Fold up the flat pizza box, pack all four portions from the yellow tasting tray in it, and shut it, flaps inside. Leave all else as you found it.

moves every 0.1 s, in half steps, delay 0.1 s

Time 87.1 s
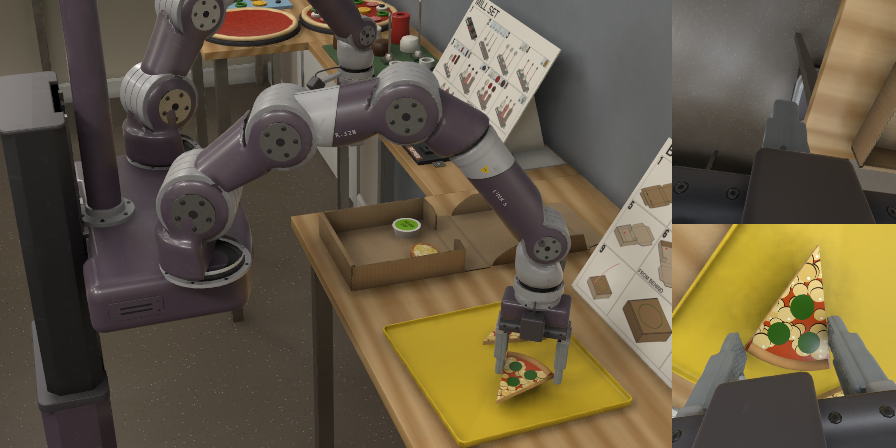C529 R575727548500600500404500527074e526621550 L512708707500600500530500404000e470603676

hold
hold
R497498501
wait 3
R498508499500500500497
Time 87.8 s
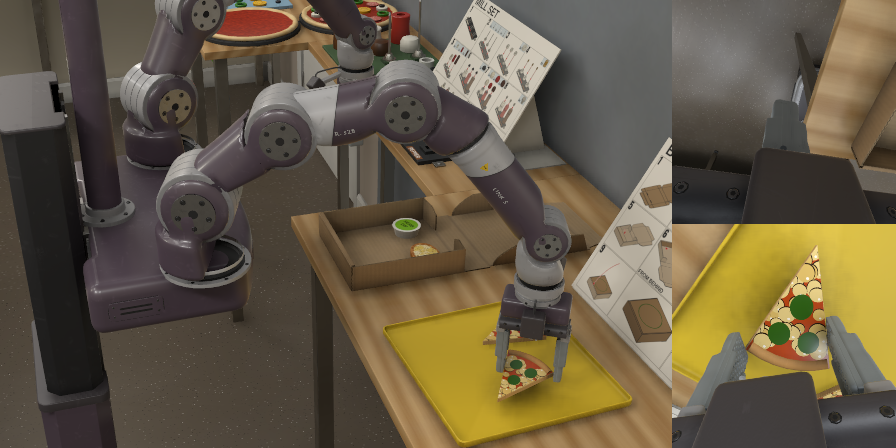C529 R575727547500600500404500527072e525621550 L512708707500600500530500404000e470603676

R498516499500500500496
R498520499500500500509
R497518501500500500519
R497512501
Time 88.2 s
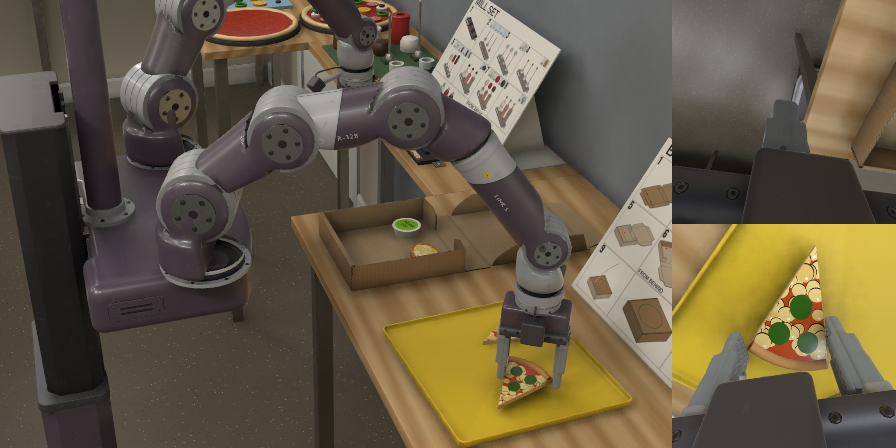C529 R575731547500600500404500527090e527624550 L512708707500600500530500404000e470603676

hold
hold
hold
R496506495
R495516489
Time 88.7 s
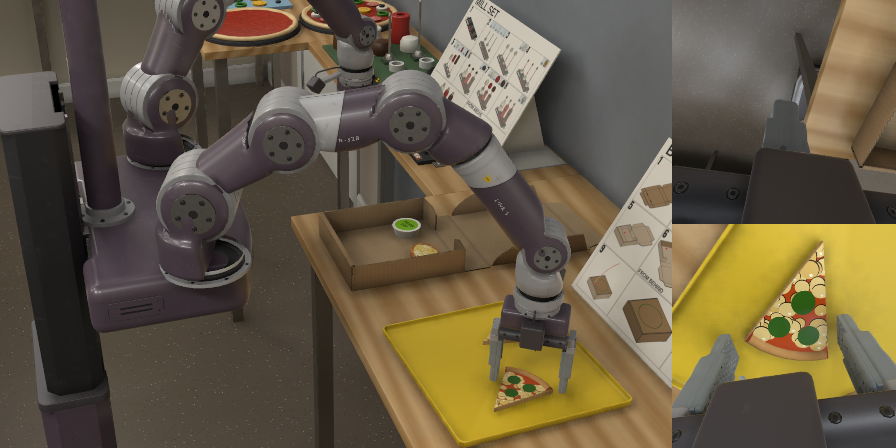C529 R575732547500600500404500527090e527624550 L512708707500600500530500404000e470603676

R495518489
R496516495
hold
hold
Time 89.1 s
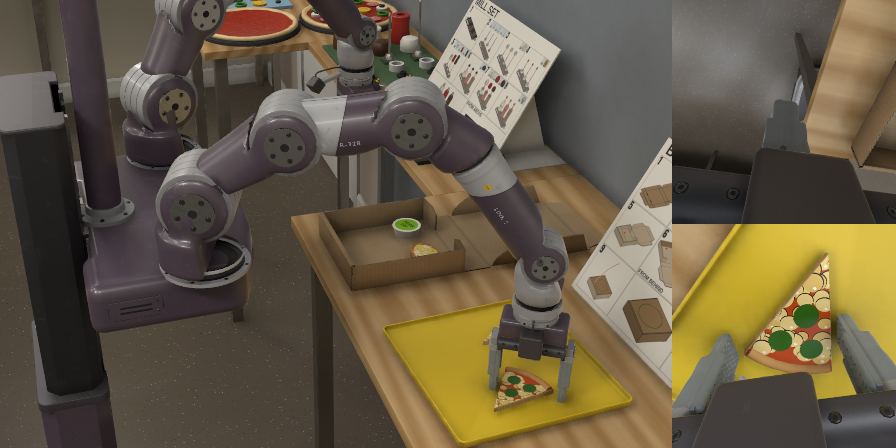C529 R574735546501600500404501527090e528626549 L511707707500600500530500404000e470603676

hold
R497502501
R497498501502500501497
R496498499502500501496
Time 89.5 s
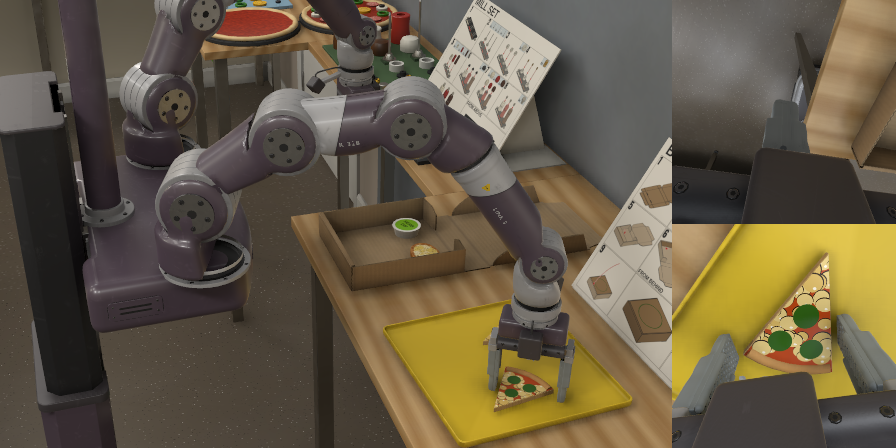C529 R575735546500600500404501527089e527626549 L512708707500600500530500404000e471603676

hold
R496498499499500502497
hold
R497498501500500500497
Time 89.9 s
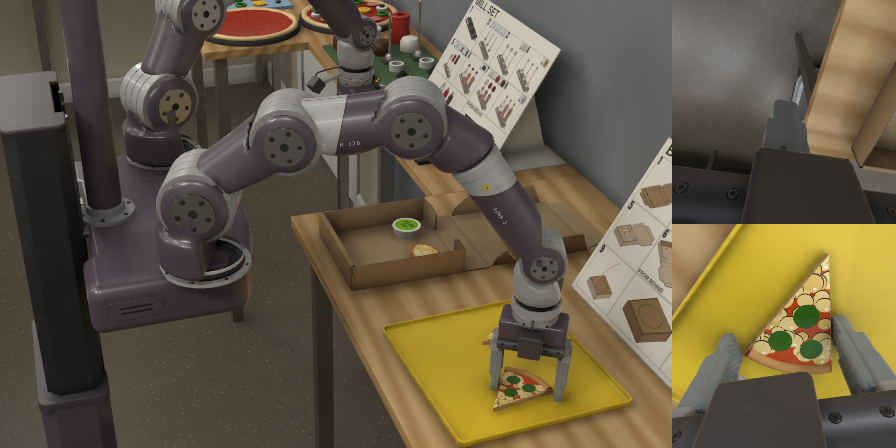C529 R574734546500600500404500527083e527626549 L512708707500600500530500404000e470603676

hold
R498498499500500500497
hold
hold
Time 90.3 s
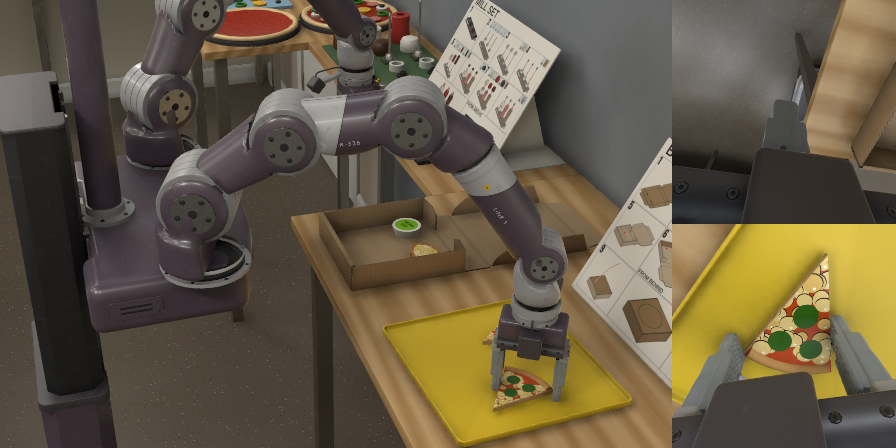C529 R574734546500600500404500527078e527626549 L512708707500600500530500404000e470603676

R500496500
R500482500500500500497
R497468501500500500496
R497460501500500500509
R497464501500500500497
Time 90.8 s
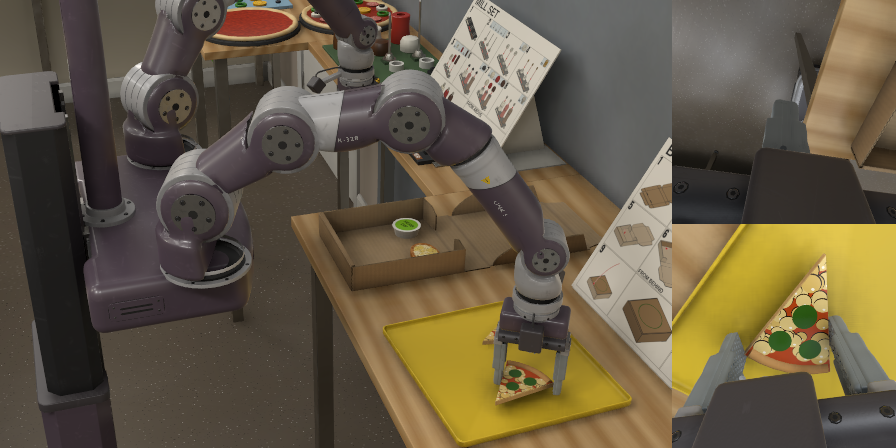C529 R574730546500600500404500527075e526624549 L512708707500600500530500404000e470603676

R498476499500500500509
R498490499500500500497
hold
hold
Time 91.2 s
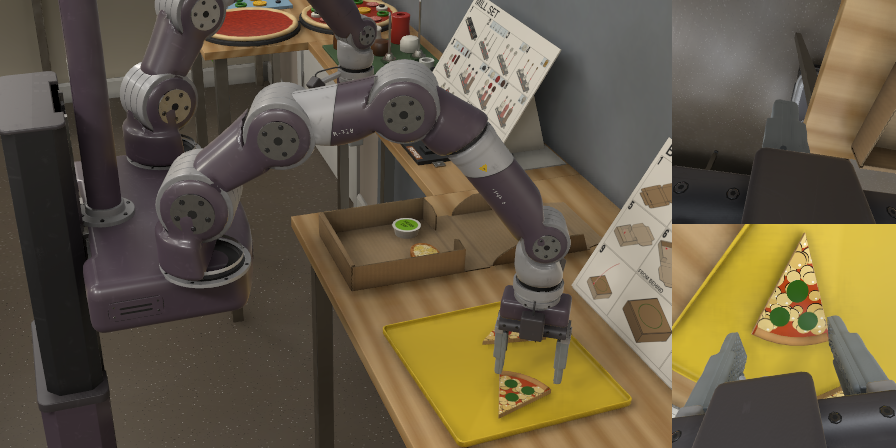C529 R574726546500600500404500527075e525620549 L512708707500600500530500404000e470603676

hold
hold
R497500501500500500497
hold
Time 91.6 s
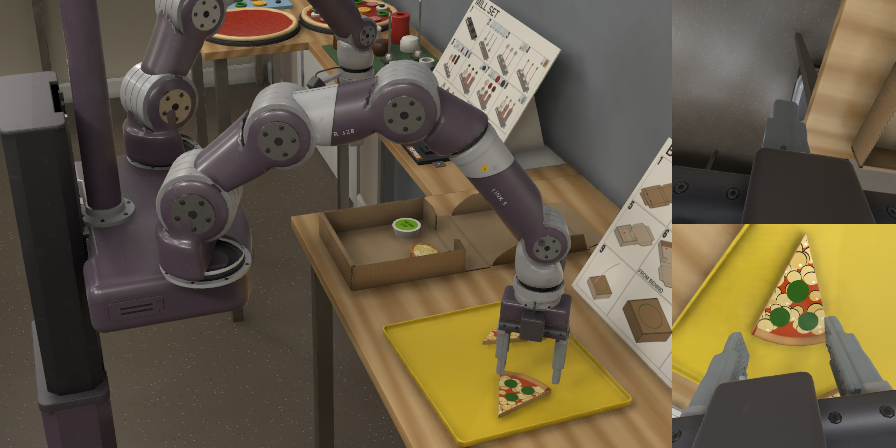C529 R574727546500600500404500527066e525620549 L512708707500600500530500404000e470603676

R498498499500500500497
hold
R498496499500500500497
hold
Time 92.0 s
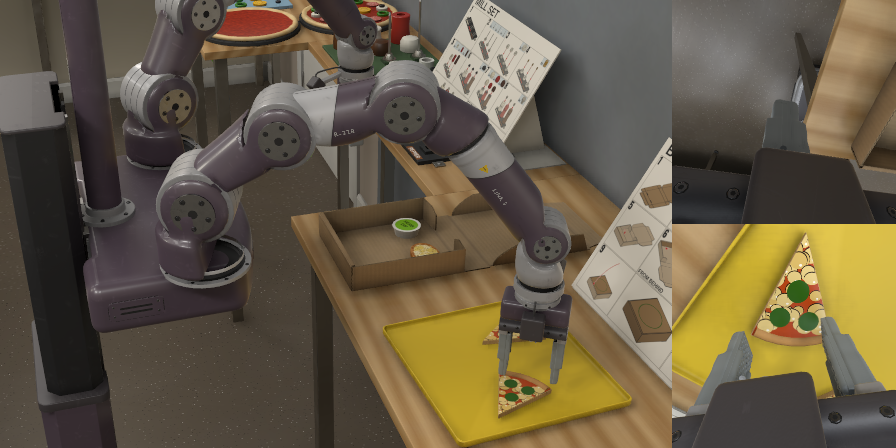C529 R574727546500600500404500527060e525620549 L512708707500600500530500404000e470603676

R497498501500500500497
hold
R497500501500500500515
R497500498501494498500
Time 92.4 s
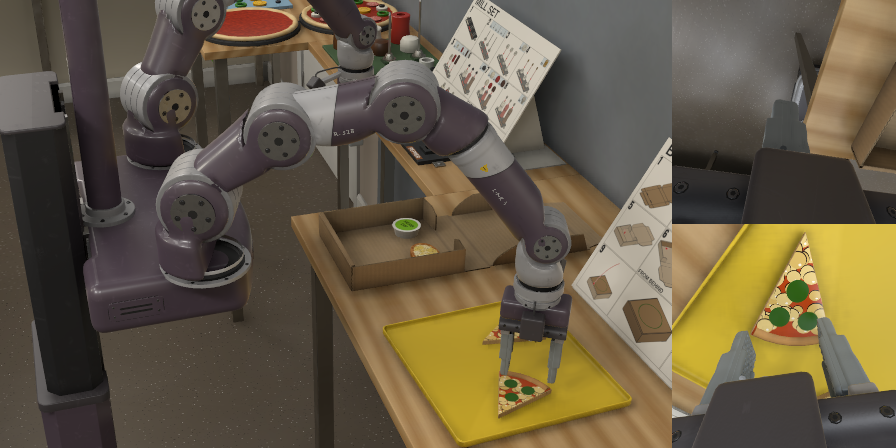C529 R574727546500600500404500527057e525620549 L512708707500600500530500404000e470603676

R496500495501486498524
R496500495501482498500
R495500497501480498500
R495504497501484498500
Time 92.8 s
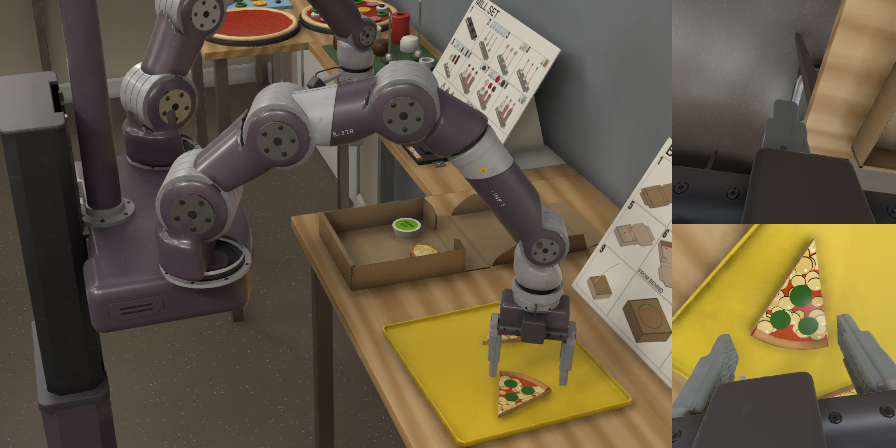C529 R574727545501600500401501516090e525620548 L512708707500600500530500404000e470603676

R497512498
R498520499
R498526499
R497526501
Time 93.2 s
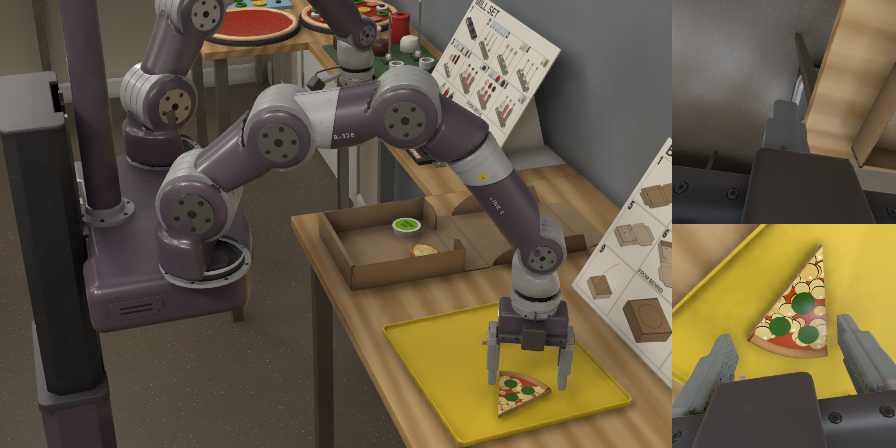C529 R574730545501600501401501512090e525622548 L512708707500600500530500404000e470603676

R497520501
R497510501
R498502499
hold
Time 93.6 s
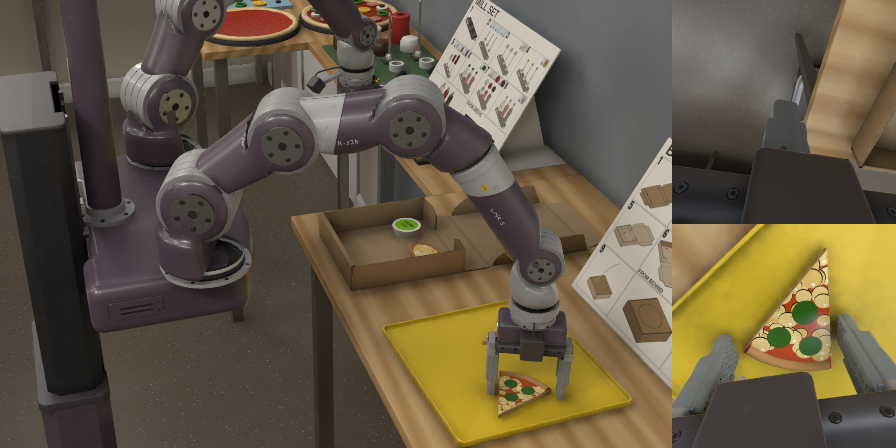C529 R574734545501600501401501513090e527625548 L512708707500600500530500404000e470603676

R498498499498500499497
hold
R497498501500500500497
hold
R498498499500500500497
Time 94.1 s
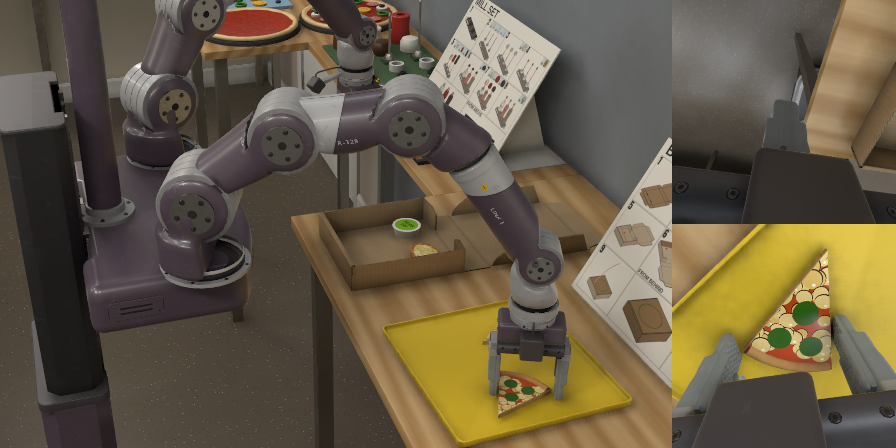C529 R574734545501600500401501512084e527625548 L512708707500600500530500404000e470603676

hold
R497498501500500500497
hold
R497498501500500500497
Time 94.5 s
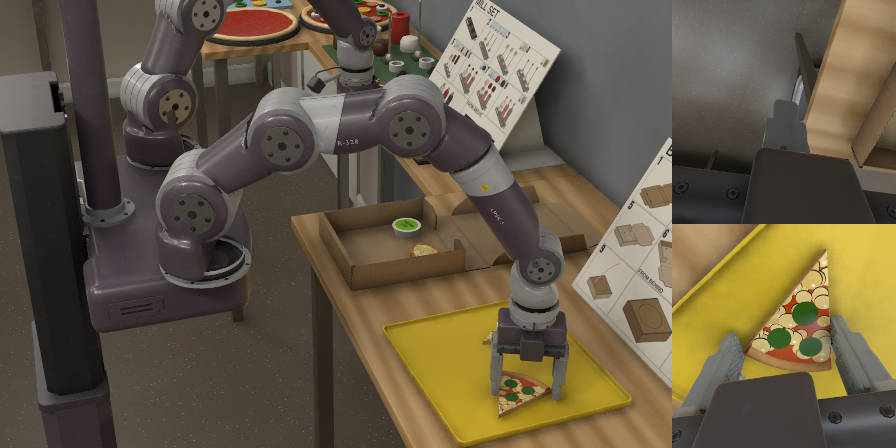C529 R574734545501600500401501512078e527625548 L512708707500600500530500404000e470603676

hold
hold
hold
R500490500
R500480500500500500497
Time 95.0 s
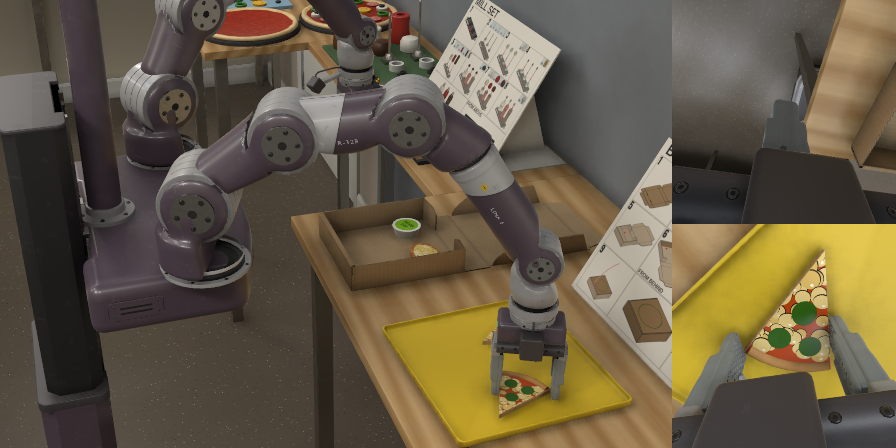C529 R574734545501600500401501512076e527625548 L512708707500600500530500404000e470603676

R498470499500500500496
R497468501500500500508
R497470501
R498478499500500500508
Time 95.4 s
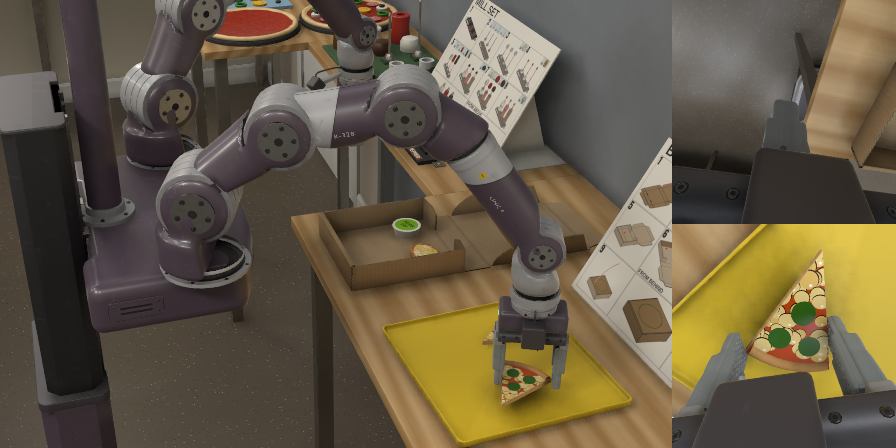C529 R574729545501600500401501512073e525621548 L512708707500600500530500404000e470603676

R498488499
hold
hold
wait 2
R498498499500500500508
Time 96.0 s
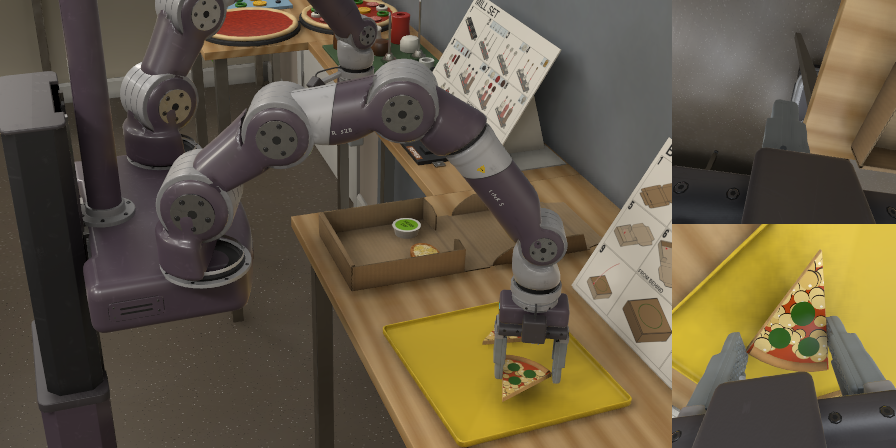C529 R574727545501600500401501512072e524620548 L512708707500600500530500404000e470603676

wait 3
R492482509
R483466522500498500500
R470454545502488501500
R456454565501474503508
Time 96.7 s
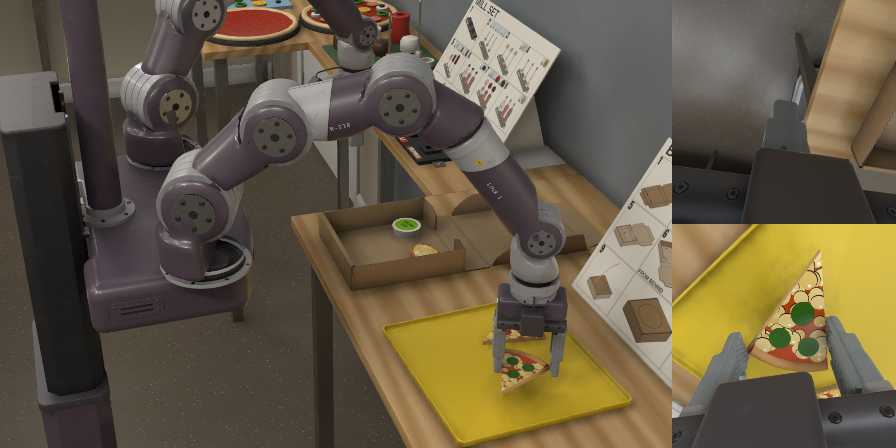C529 R573724547501600500401501512071e523617550 L512708707500600500530500404000e470603676

R445466586501454503500
R437484597501438503500
R432494604502430501500
R431498606502428501500
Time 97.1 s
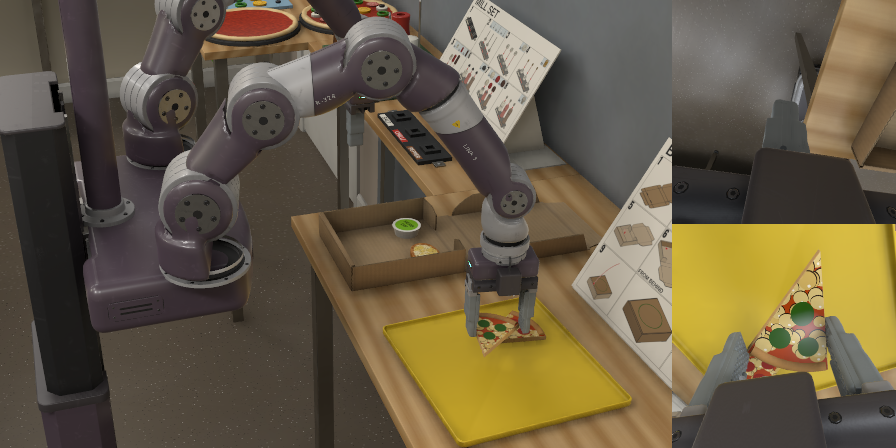C529 R562717563501600500402500482070e516608559 L512708707500600500530500404000e470603676

R431496606502428501500
R432496604501428503500
R431498606502428501500
R432498604503428502500
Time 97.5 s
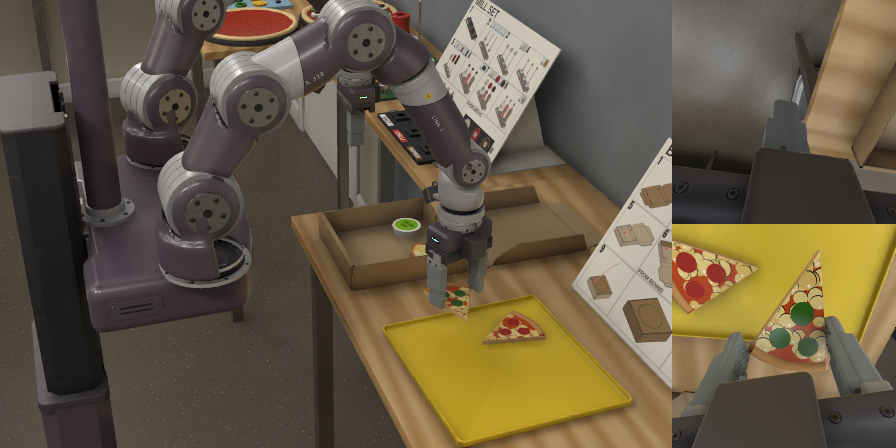C529 R549716586501600499423500436069e509604572 L512708708500600500530500404000e470603676

R431498606503428502500
R431498606501428503500
R432500604502428501500
R433500602502428501500
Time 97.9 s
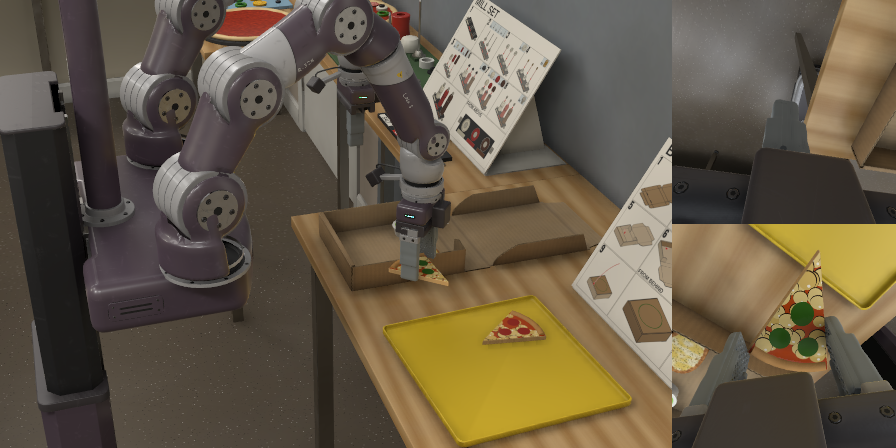C529 R535716608500600499464500407069e501603584 L512708708500600500530500404000e470603676

R432500604502428501508
R434504601502430501500
R450526577503446502500
R466552550502464504500
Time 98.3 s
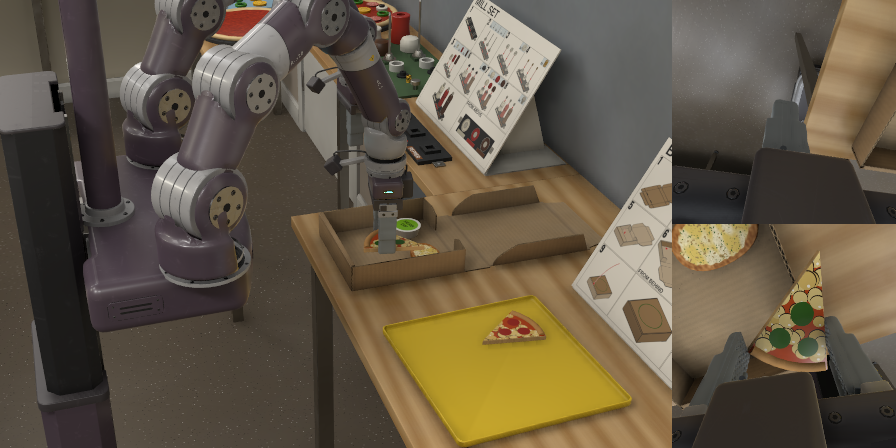C529 R522717629501600499514499401069e493605596 L512708708500600500530500404000e470603676

R483566522502482501500
R494564506
R498552499
R498538496502500501518
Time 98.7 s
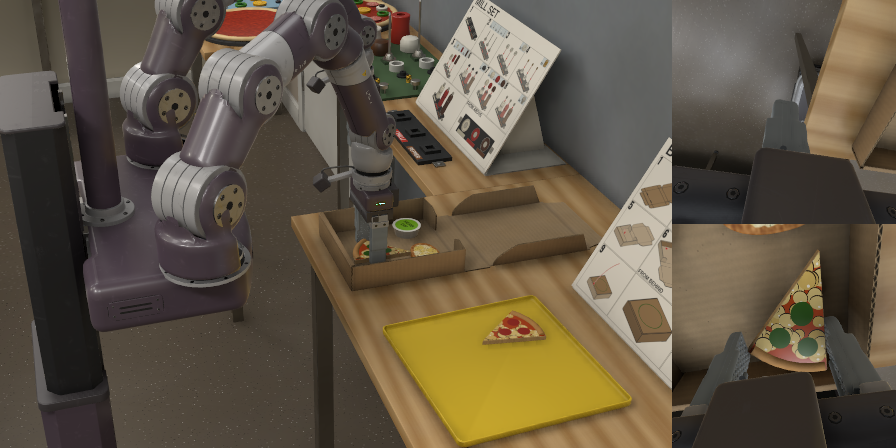C529 R517729636500600500530500405068e494614604 L512708708500600500530500404000e471603676

R498520496
hold
hold
hold
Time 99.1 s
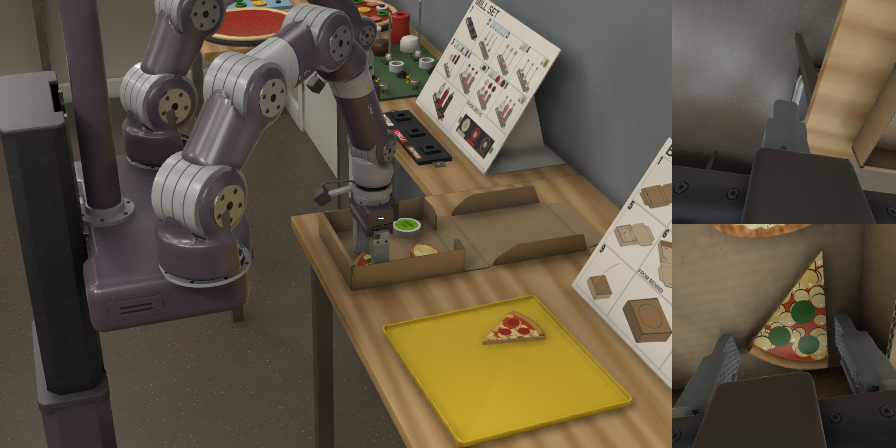C529 R517734636499600500530500405086e495618606 L512708708500600500530500404000e470603676

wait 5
R498480496
R501458496499500497500
R502428494499498497500
R508414488501496498500
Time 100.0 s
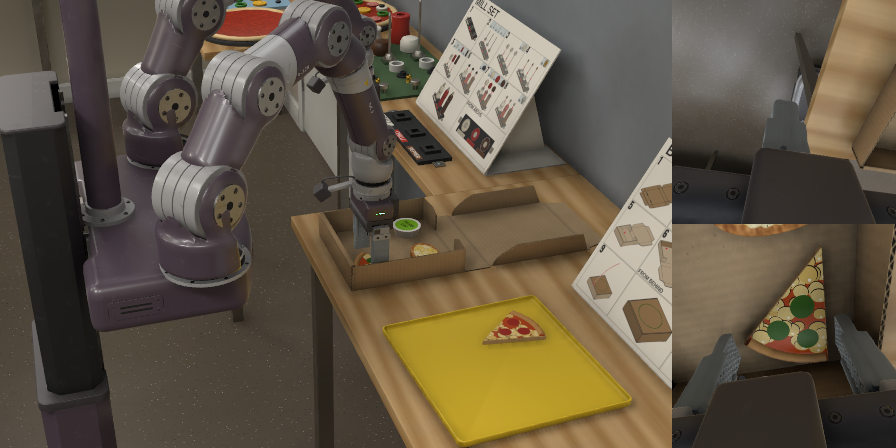C529 R518728636500600500530500405086e493612603 L512708708500600500530500404000e470603676

R536428464500488500500
R568458435500480500500
R589484418499474502500
R594496411499472502500
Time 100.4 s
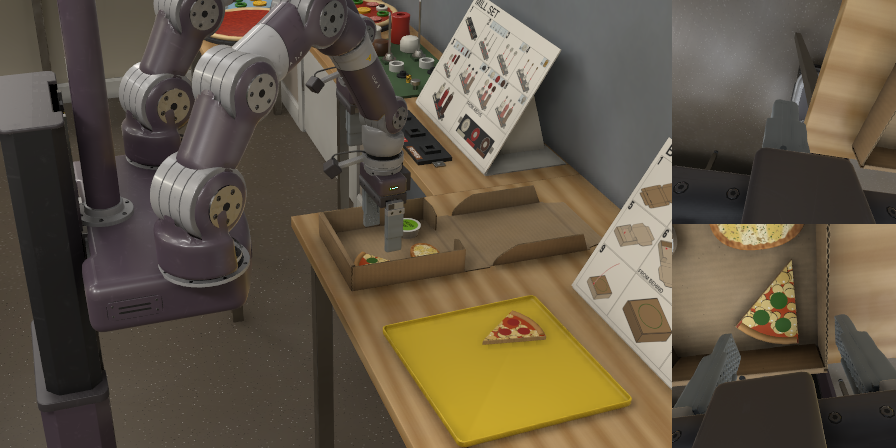C529 R525717629501600501538500408086e495606596 L511708708500600500530500404000e471603676

R595500410498470499500
R596502408499470497503
R593504408498472499500
R593504408498472499500
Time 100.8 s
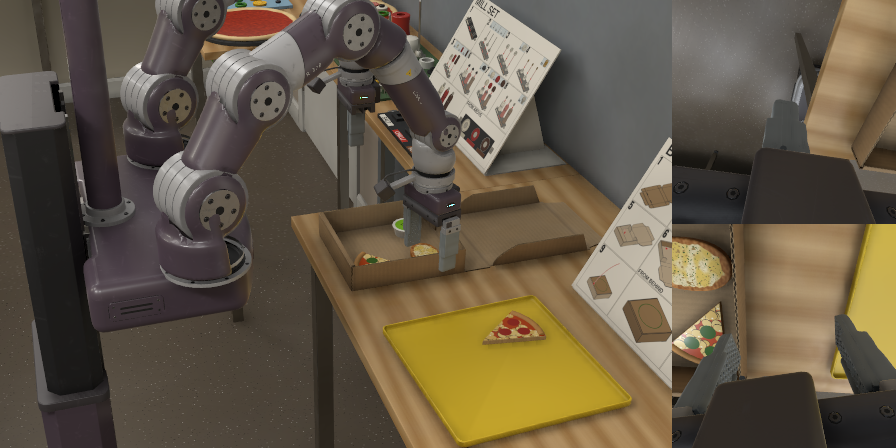C529 R544716611500600501557501417089e505607585 L512708708500600500530500404000e470603676

R595504410498472499500
R595504410499472497500
R588506417499474497500
R575504428499478497500
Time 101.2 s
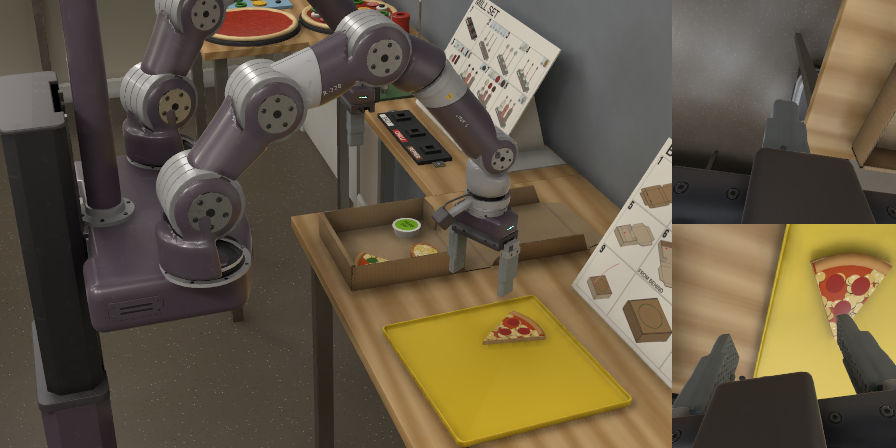C529 R564717593500600501572501430089e516613575 L512708708500600500530500404000e470603676

R554502445499484497500
R535500463498488499500
R517500482
R507500493
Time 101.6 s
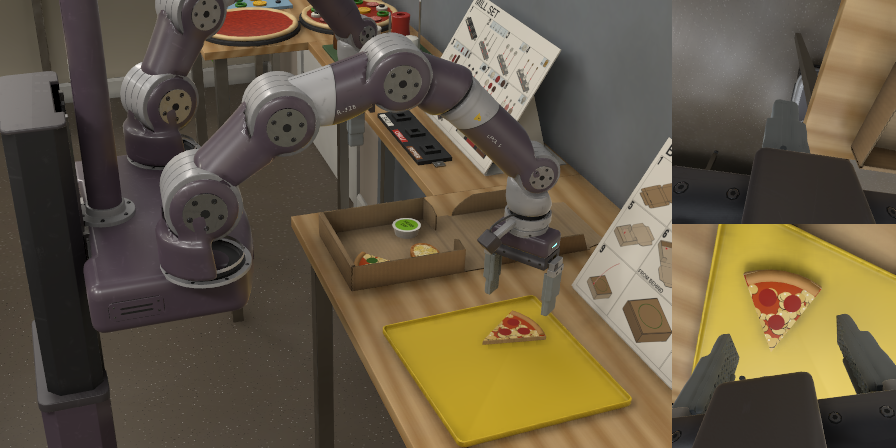C529 R576718582500600500580500440089e522618569 L512708707500600500530500404000e470603676

R499500497501500498500
hold
R498498499
hold
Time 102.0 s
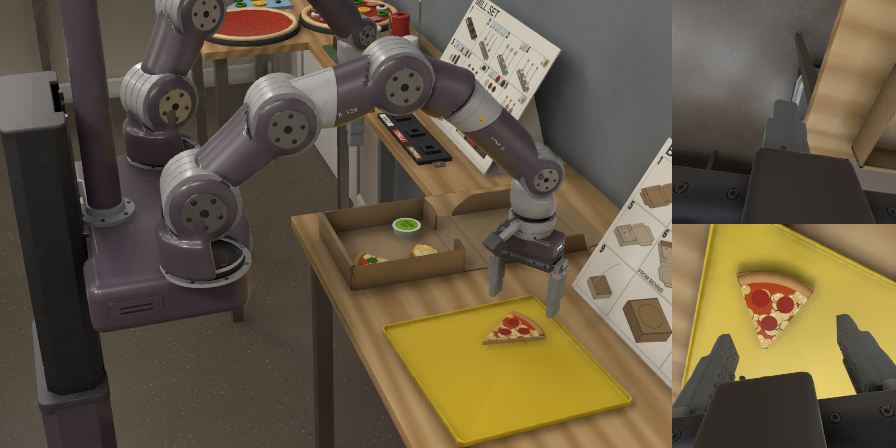C529 R577718581500600501581500441089e523619568 L512708707500600500530500404000e470603676

hold
hold
R497498501
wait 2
R498498499
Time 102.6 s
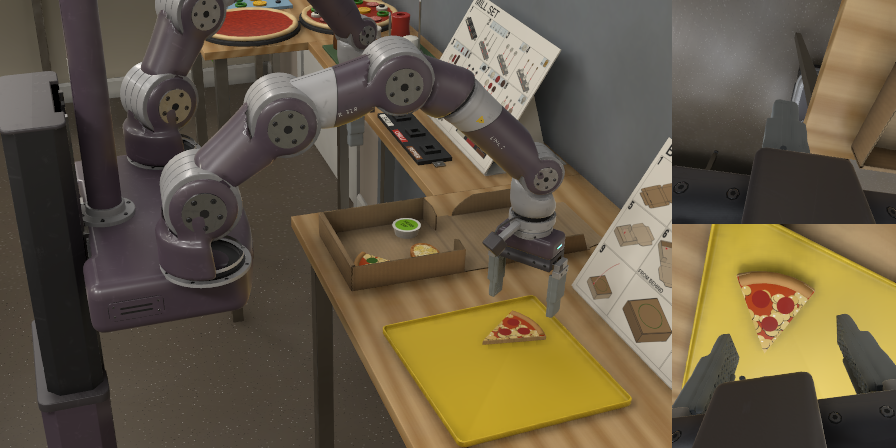C529 R577718581500600501581500441089e523619568 L512708708500600500530500404000e470603676

hold
R501508503500498500500
R504526508500496500500
R508546513498494499500
R509560516498494499500
R505560513500494500500
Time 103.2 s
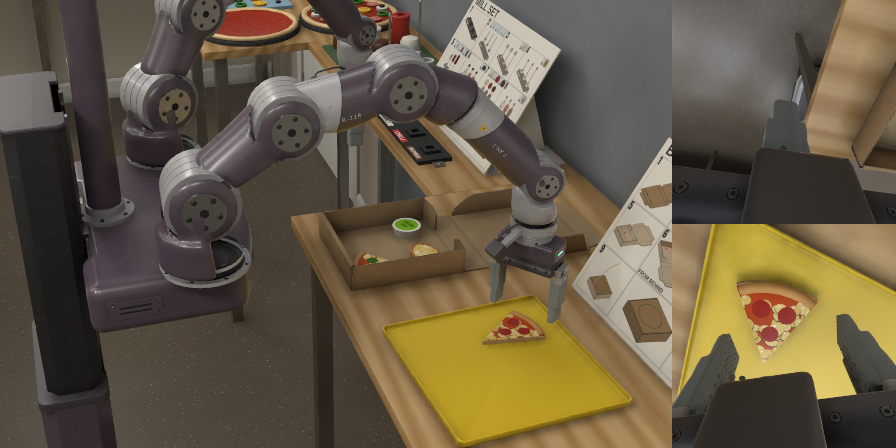C529 R579725583500600500583499443089e526626570 L512708707500600500530500404000e470603676

R501548506
R500530500
hold
hold
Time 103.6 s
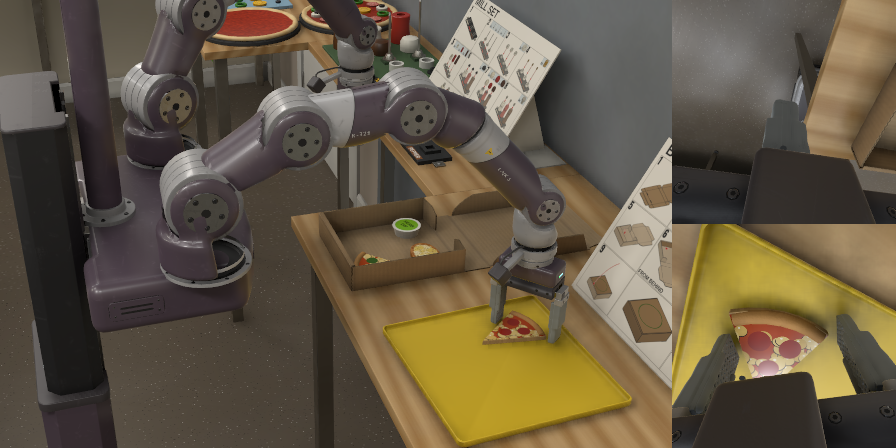C529 R579734584500600500584500445089e528632571 L512708708500600500530500404000e470603676

hold
R497498501500500500497
R498498499500500500496
hold
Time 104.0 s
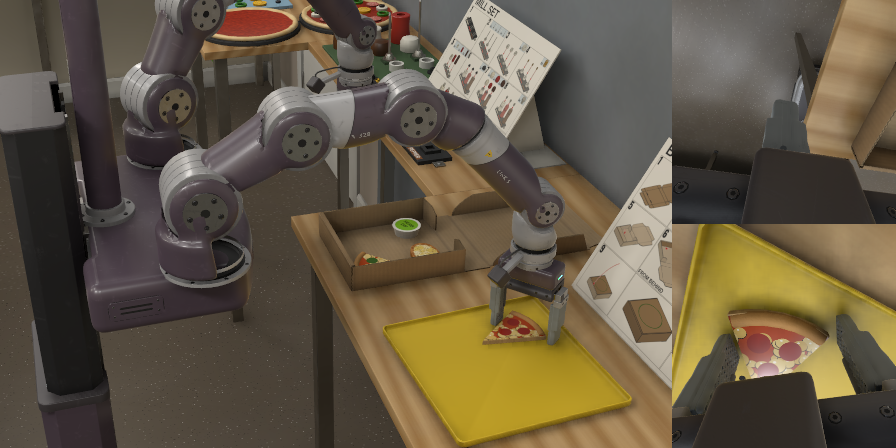C529 R579734585500600500584500445086e528632571 L512708708500600500530500404000e470603676

R498498499501500498497
hold
R497498498500500500497
hold
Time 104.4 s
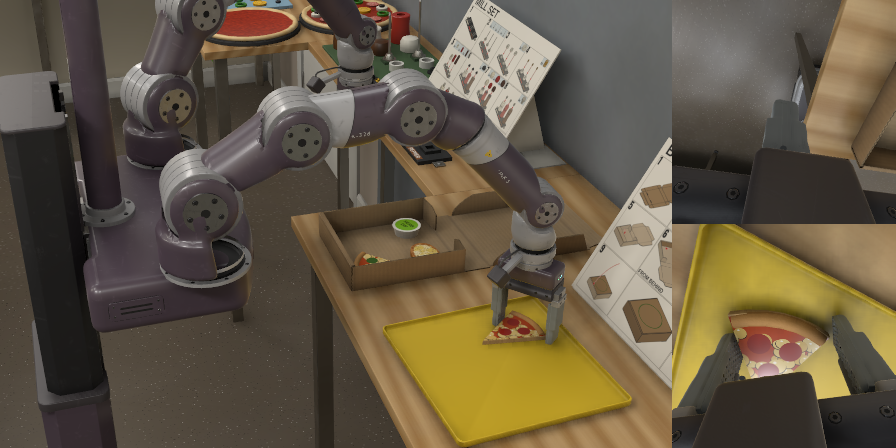C529 R579734585501600500584500445082e528631571 L512708708500600500530500404000e470603676

R498498499500500500497
hold
hold
hold
hold
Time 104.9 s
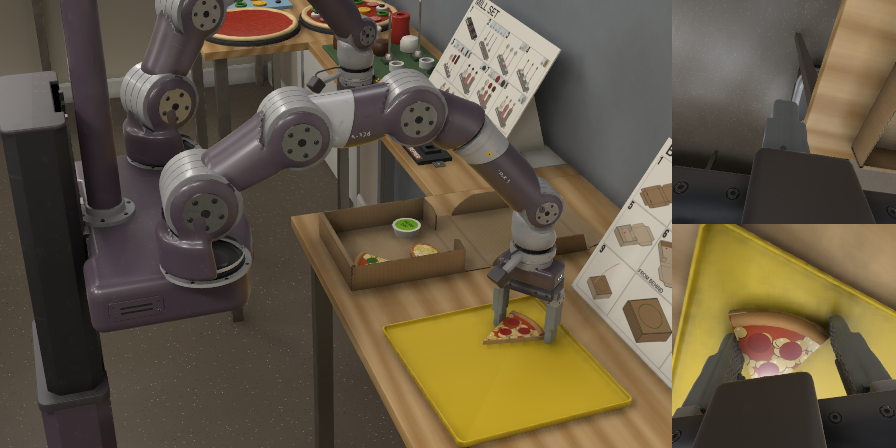C529 R579734584500600500584500445078e528632571 L512708708500600500530500404000e470603676

R498490499
R498480499
R498470499
R497468498
R498470499
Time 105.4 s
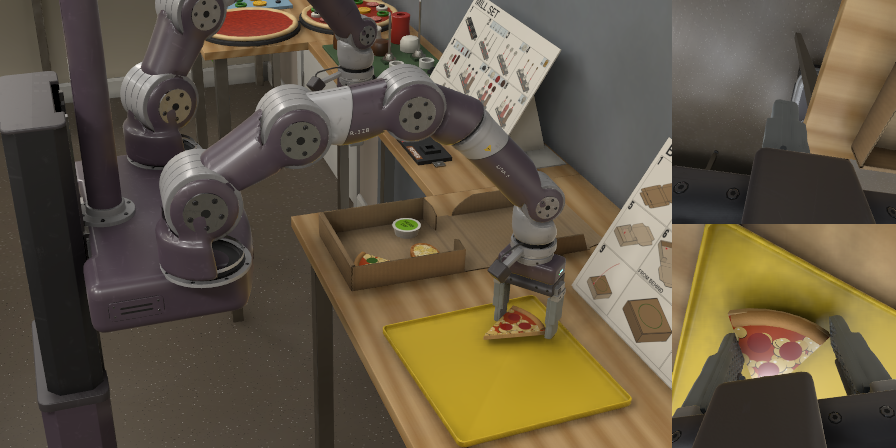C529 R579730584501600500584500445078e527628571 L512708708500600500530500404000e470603676

R498478499
R498488499
hold
hold
